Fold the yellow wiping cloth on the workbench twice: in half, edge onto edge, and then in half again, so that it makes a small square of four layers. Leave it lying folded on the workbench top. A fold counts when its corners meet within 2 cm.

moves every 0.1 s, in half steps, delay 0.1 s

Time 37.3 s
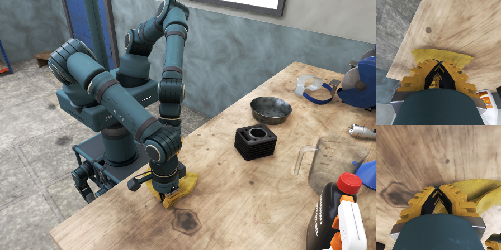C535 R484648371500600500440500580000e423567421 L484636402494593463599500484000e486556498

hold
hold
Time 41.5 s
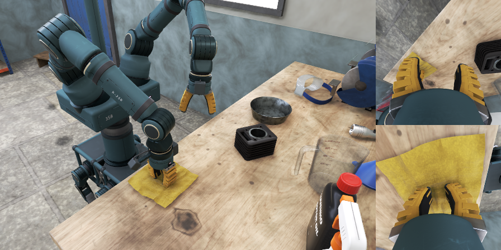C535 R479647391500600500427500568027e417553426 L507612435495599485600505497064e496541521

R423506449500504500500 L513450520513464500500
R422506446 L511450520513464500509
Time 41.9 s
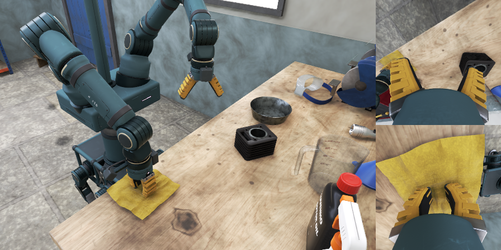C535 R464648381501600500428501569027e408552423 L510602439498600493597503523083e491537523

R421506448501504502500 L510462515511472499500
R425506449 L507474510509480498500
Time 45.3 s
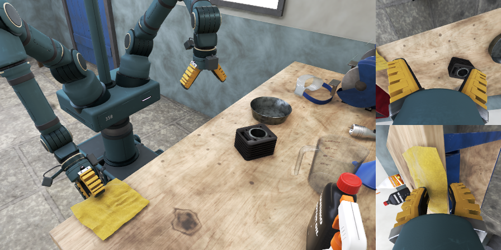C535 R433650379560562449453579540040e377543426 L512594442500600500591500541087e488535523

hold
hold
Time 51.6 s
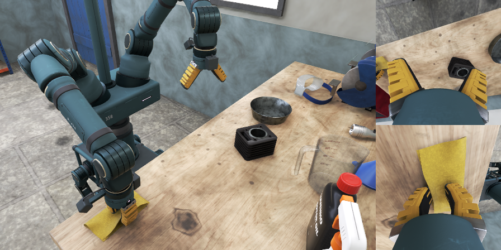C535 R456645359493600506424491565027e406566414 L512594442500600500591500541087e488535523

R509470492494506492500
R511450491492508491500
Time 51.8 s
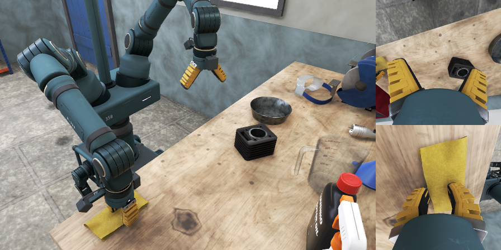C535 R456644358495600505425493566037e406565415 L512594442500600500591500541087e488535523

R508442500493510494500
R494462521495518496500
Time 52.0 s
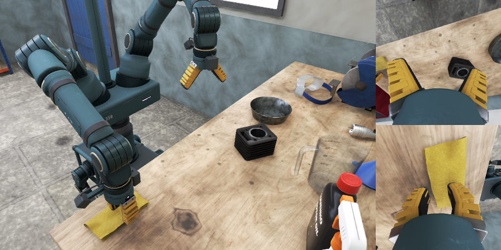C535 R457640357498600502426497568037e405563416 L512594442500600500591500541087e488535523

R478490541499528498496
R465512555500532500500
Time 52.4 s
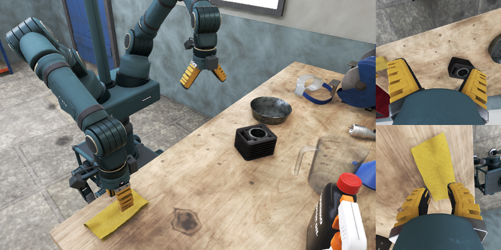C535 R454636364500600500439500579037e400553420 L511594442500600500591500541087e488535523

R474514547500536500496
R486508527502550501500
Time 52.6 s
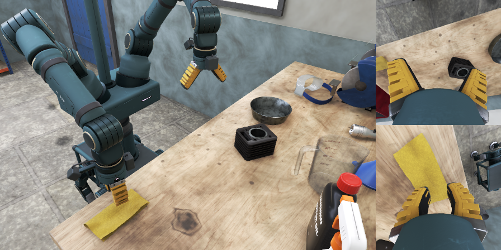C535 R450638370500600499448500585035e398549423 L512594442500600500591500541087e488535523

R496502507502566501500
R501500498500580500500
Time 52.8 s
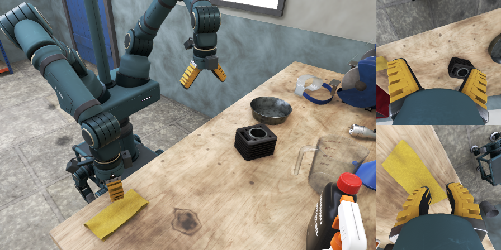C535 R449639373500600499458501591032e397546424 L511594442500600500591500541087e488535523

R501500498500588500500
R500500500500594500500
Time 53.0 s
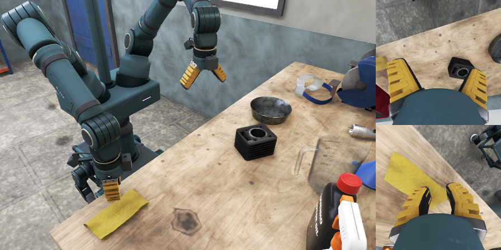C535 R449639373500600500489500599032e399546425 L512595442500600500591500541087e488535523

R500500500500590500500
R500500500500586500500
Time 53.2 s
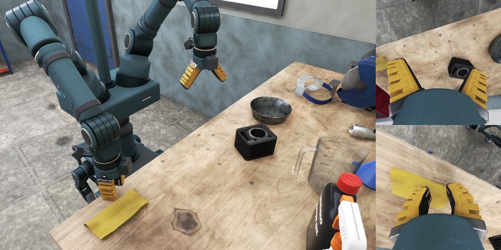C535 R449639373500600500514500599032e400545426 L511594442500600500591500541087e488535523

R500500500500570500500
R500500500500540500500
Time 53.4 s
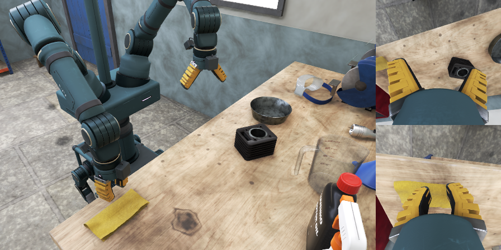C535 R449639373500600500544500590032e402544427 L512594442500600500591500541087e488535523

hold
hold
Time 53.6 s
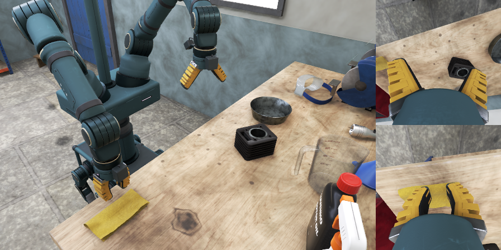C535 R449639373500600500563500577032e403544428 L512594442500600500591500541087e488535523

R502516499500500500500
R506532495
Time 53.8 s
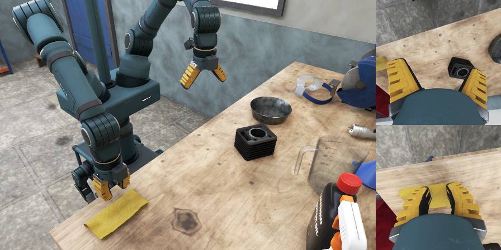C535 R449639373500600500565500576032e403544428 L512594442500600500591500541087e488535523

R511538491
R514532487
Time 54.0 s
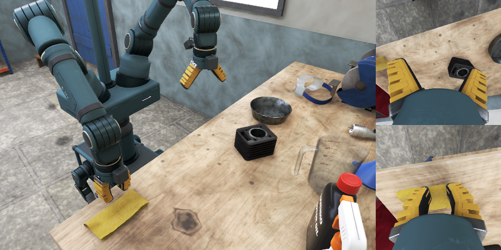C535 R449642373500600500565500576032e405545427 L512594442500600500591500541087e488535523

R512524489
R508520494
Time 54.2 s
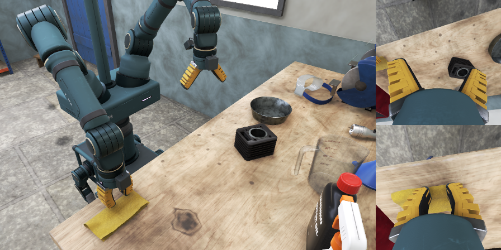C535 R450645372500600500565500576032e406548425 L512594442500600500591500541087e488535523

R503512497
R501504498
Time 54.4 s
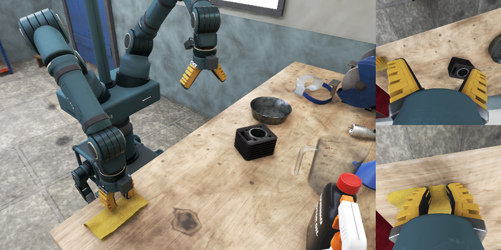C535 R451647371500600500565500576032e407550424 L512594442500600500591500541087e488535523

R500486500
R495466496
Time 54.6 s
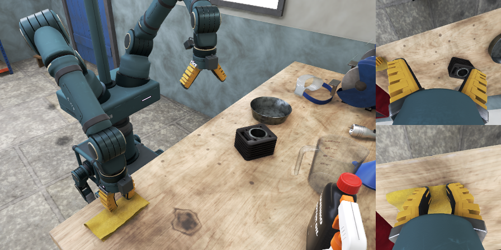C535 R451647371500600500565500576032e407550424 L511594442500600500591500541087e488535523

R478462483
R458474471
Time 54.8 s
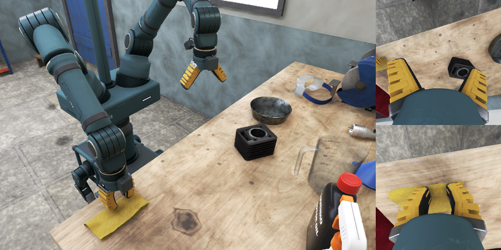C535 R451644371500600500565500576032e407548425 L512595442500600500591500541087e488535523

R459498467
R475514472
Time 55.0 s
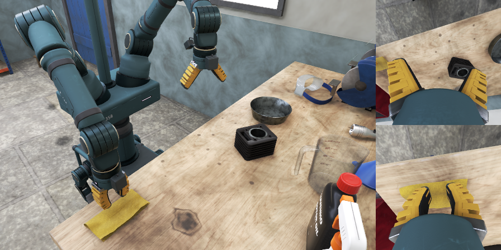C535 R447641368500600500565500576032e404548425 L512594442500600500591500541087e488535523

R493524481
R503526488
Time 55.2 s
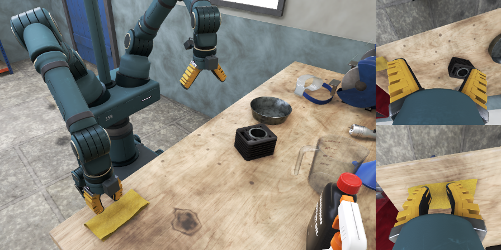C535 R444642365500600500565500576032e403549424 L511594442500600500591500541087e488535523

R509524492
R507522496500496500500
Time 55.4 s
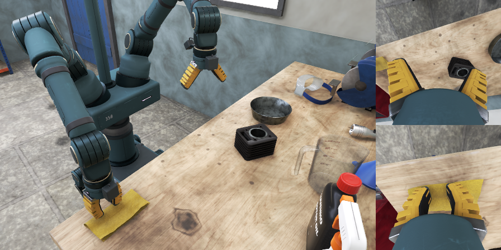C535 R444645363500600500565500576032e404551422 L512594442500600500591500541087e488535523

R503512497500470500500
R500506500500440500500
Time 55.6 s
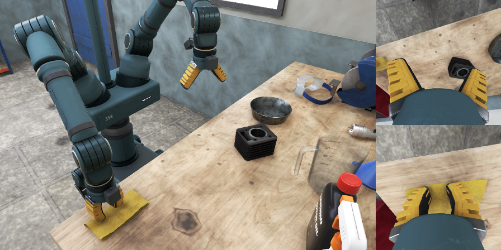C535 R445647363500600500564500576032e405553421 L512594442500600500591500541087e488535523

R500506500500418500500
R500506500500406500500
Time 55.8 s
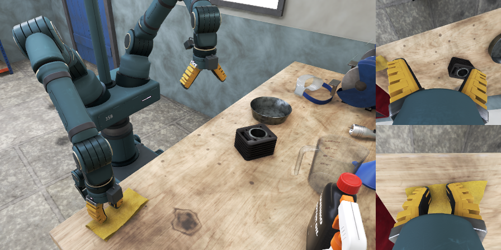C535 R445647363500600500548500587032e404553421 L511594442500600500591500541087e488535523

R499506502500400500500
R499504502502400501500
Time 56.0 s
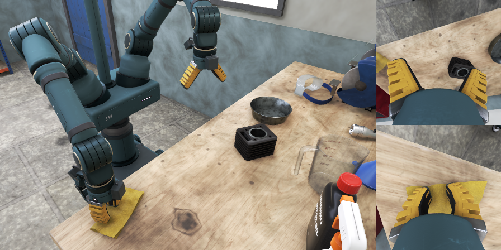C535 R445647363500600500519500598032e401554420 L512594442500600500591500541087e488535523

R499504502502400501500
R500506500500402500500
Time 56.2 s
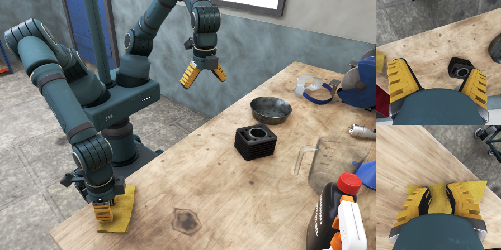C535 R445647363500600500493500600032e399555419 L512594442500600500591500541087e488535523

R500506500500406500500
R498502501500420500500
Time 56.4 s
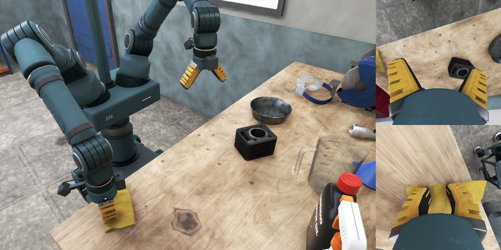C535 R445647363500600500451500587032e397556418 L512594442500600500591500541087e488535523

R498488501497452497500
R496472505492480493503
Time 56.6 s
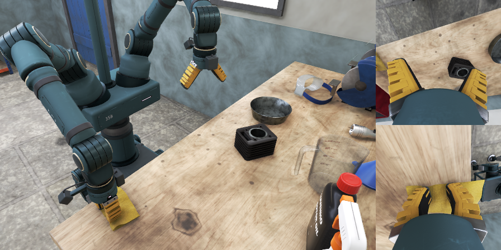C535 R445647363500600500428500570032e396557417 L512594442500600500591500541087e488535523

R493464517486496485500
R487468532481500478507
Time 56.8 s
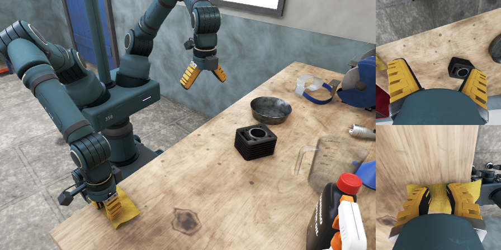C535 R445645363503600498423504564032e393554418 L512595442500600500591500541087e488535523

R482474541477502472500
R479478544477502470503
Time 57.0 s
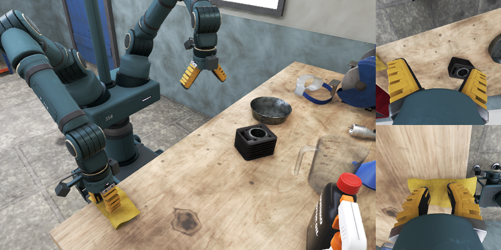C535 R444642365508599493423510563036e389548422 L512594442500600500591500541087e488535523

R476482545477502470500
R471488544475502472503
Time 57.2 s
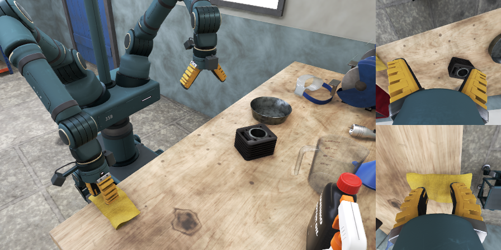C535 R442640369517597485425523562045e384542427 L512594442500600500591500541087e488535523

R465496540475502472500
R462502539475500470503
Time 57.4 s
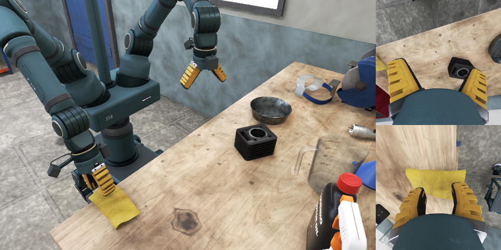C535 R439638375529592474430539560050e380537432 L512594442500600500591500541087e488535523

R460506536477500470500
R460508536477500470500
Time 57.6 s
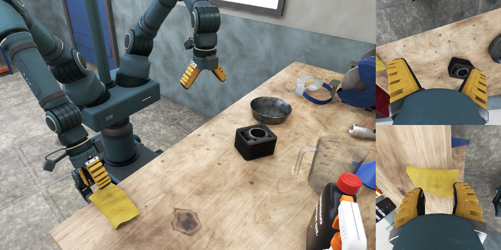C535 R435638379538586466434551556054e377533436 L512594442500600500591500541087e488535523

R469512528475500470500e510492509
R477518520475502472500e511506491
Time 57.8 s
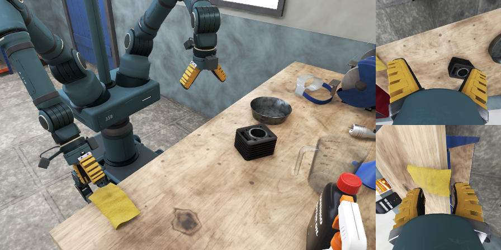C535 R432638382545581461439559552054e376531439 L511594442500600500591500541087e488535523

R486520513480502477500e509516478
R490518505484502483500e503520476
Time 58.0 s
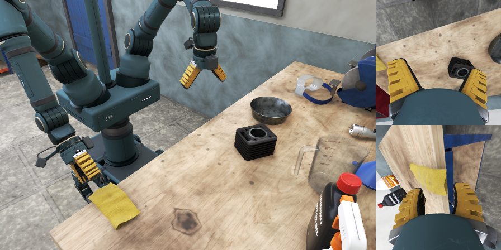C535 R428640385554570453447572546054e377531438 L512594442500600500591500541087e488535523

R496508501491500489500
hold
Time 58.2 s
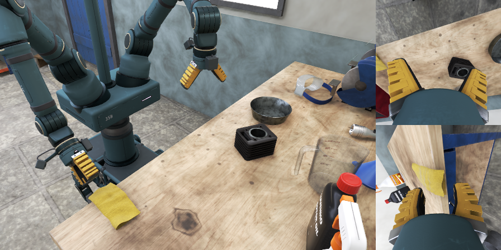C535 R427642386558563449452577542054e378533436 L511594442500600500591500541087e488535523

hold
R502500501
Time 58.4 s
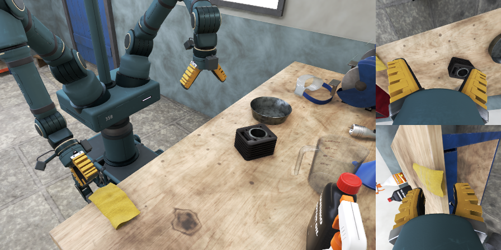C535 R427643386559561448454579540054e378534435 L512594442500600500591500541087e488535523

R502504499
R513516498500504500500
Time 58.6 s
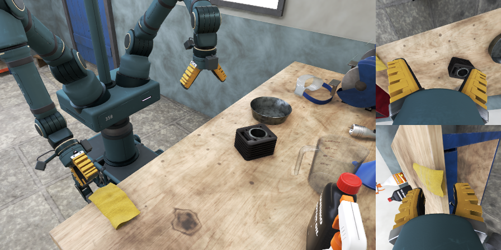C535 R427643386559561448454579540054e378534435 L512594442500600500591500541087e488535523

R523528494500508500500
R528530489
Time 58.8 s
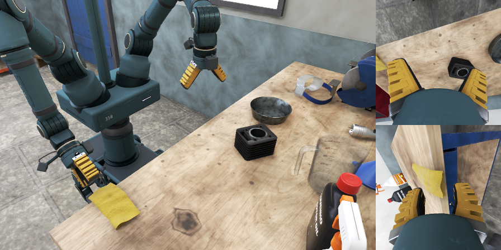C535 R428644386559561447454579541054e379535434 L511594442500600500591500541087e488535523

R525524484500504500485
R522516483
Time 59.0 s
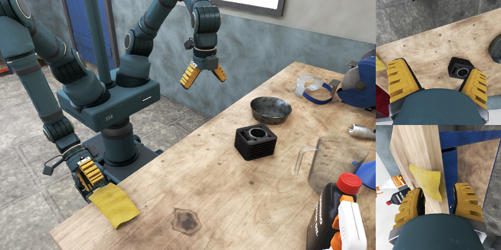C535 R431648384557561446455579542054e382538431 L512595442500600500591500541087e488535523

R520512483
R514508487
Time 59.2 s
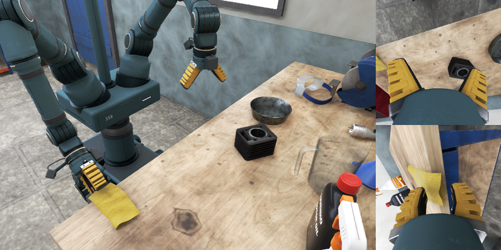C535 R433649383557561445456579542047e385539429 L511594442500600500591500541087e488535523

hold
hold
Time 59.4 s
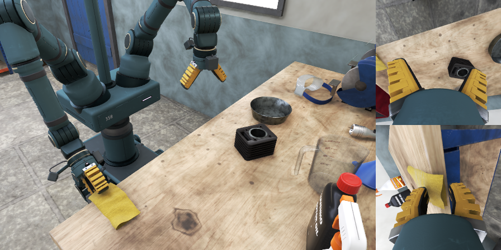C535 R435650381557561445456579542041e386540428 L512594442500600500591500541087e488535523

R499498502500500500460
hold
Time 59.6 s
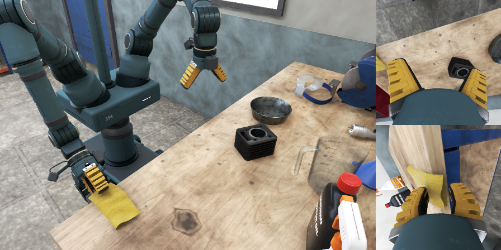C535 R435650382557561445456579542037e386541428 L512594442500600500591500541087e488535523

hold
hold
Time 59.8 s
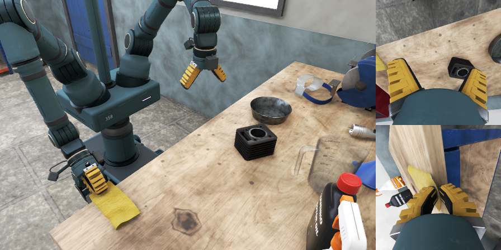C535 R435649382557561445456579542003e386540428 L512594442500600500591500541087e488535523

hold
hold
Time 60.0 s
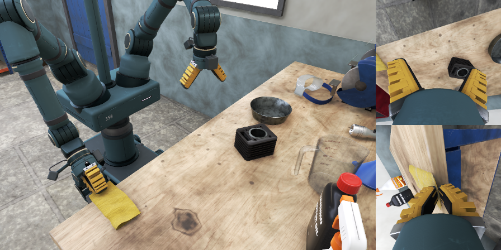C535 R435649382557561445456579542002e386540428 L511594442500600500591500541087e488535523

hold
hold
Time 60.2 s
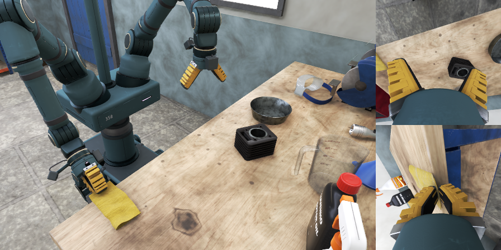C535 R435649382557561445456579542002e386540428 L512594442500600500591500541087e488535523

R501498498508502509500
R503486497514500515500
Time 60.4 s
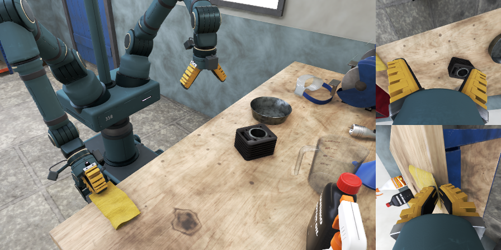C535 R435649382557561445456579542002e386540428 L512594442500600500591500541087e488535523

R506474493521500521500
R509464490524500526500
